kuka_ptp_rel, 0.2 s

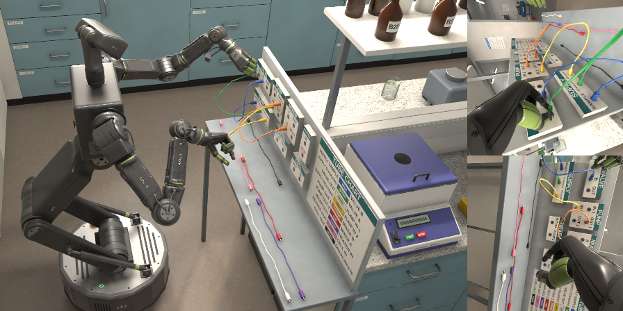R joints 31 39 -24 141 11 -101 -19, 451 -265 147, 50 -63 -60, 79 61 1, 11, tips 15 28 125, 16 65 125, 6 44 74, -10 40 66, -22 39 60. L joints 69 19 -25 77 62 -76 -79, 668 117 259, 79 -4 -62, 5 100 1, 1, tips 18 -35 124, 17 -56 126, 6 -45 63, -10 -43 56, -22 -41 51. Torso joints 369. Base. Camera -15 -1573 1373, 26 71 -66, 96 -29 7

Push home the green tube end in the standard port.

R: PTP_REL {A1 -0.02, A2 0.03, A3 0.03, A4 0.11, A5 0.01, A6 -0.06, A7 0.02}
L: PTP_REL {A1 -0.15, A2 0.28, A3 0.06, A4 1.57, A5 0.06, A6 -0.73, A7 1.11}
L: GRIP(0.0)
L: SET_thumb({thumb_x -2.7, thumb_y 26.4, thumb_z 14.5})
L: SET_index({index_x -5.4, index_y -25.5, index_z 16.9})
